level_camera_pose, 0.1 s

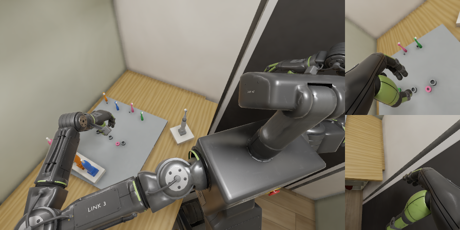R 459 497 536, 0 100 1, -57 0 82, 96, tips 15 -12 123, 21 106 124, 4 106 125, -13 107 122, -28 104 102. L -255 680 404, 0 100 0, -28 0 -96, 29, tips 15 -25 124, 24 -68 125, 7 -69 125, -10 -40 66, -21 -39 60. Base. Camera 848, 4 81 58, 100 -5 0
R615624384500600501443500582096t500500500i500500500m500500500r500500500l500500500 L436670351500600500472500404029t500500500i500500500m500500500r500500500l500500500 B500500500

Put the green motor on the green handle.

L431672357500600500479500402040t500506500i500494500m500494500r500500499
